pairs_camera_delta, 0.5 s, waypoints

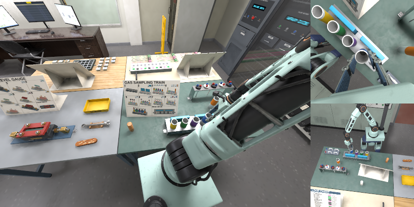R 356 83 679, -19 53 82, 41 -72 56, 43. Base. Head -16 52. Camera 754, 0 -62 -79

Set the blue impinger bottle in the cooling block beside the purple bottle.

position x=-1 y=+20 z=+25 grip=-15 | base forward=+0 left=+0 turn_left=+0.0 | head pan=+0.0 tilt=-0.1
